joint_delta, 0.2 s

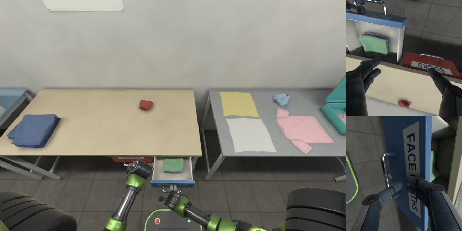R joints -59 -12 76 -2 -62 60, 309 1 719, 67 2 -74, 74 -1 67, 8, tips 0 -13 146, 12 12 146, -12 12 146. L joints -18 -21 110 -37 -84 -59, 396 188 866, 38 -13 -92, -3 99 -15, 100, tips 0 59 146, 12 -58 147, -12 -58 147. Torso joints 746. Base. Head 0 52. Camera 106 0 1746, 62 0 -78, 0 -100 0

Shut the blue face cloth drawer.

R545527467475517467503t500500500i500502500m500503501 L500500500500500500501t500500500i500500500m500500500 B500500500 E501500
